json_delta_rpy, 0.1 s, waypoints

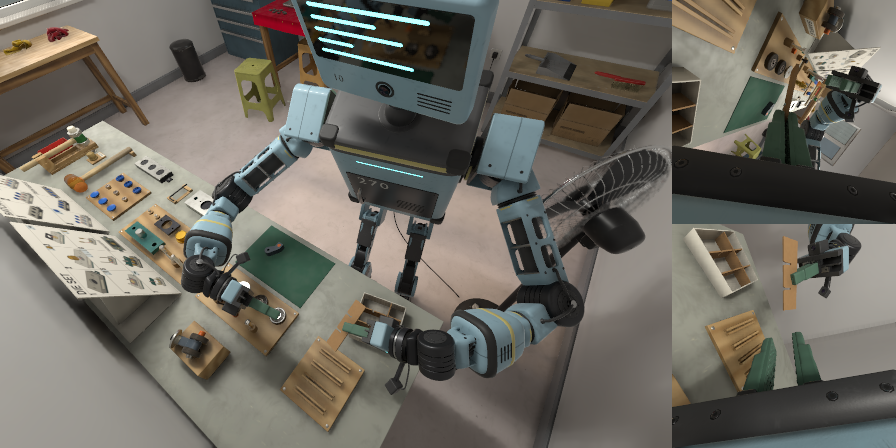R 540 -155 202, 1 94 -34, 20 33 92, 20. L 500 23 182, -5 -90 -43, 19 -43 88, 2. Base. Camera 702 126 902, -53 -28 -80, -39 92 -7

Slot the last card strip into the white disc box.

{"right": {"position": {"x": 2.9, "y": -38.6, "z": -9.1}, "rotation": {"roll": -15.5, "pitch": -8.0, "yaw": 2.1}}, "left": {"position": {"x": -21.8, "y": 5.4, "z": -17.0}, "rotation": {"roll": 15.3, "pitch": -6.5, "yaw": 0.2}, "grip": 0.00}, "base": {"forward": -0.7, "left": 0.1, "turn_left": 0.0}}
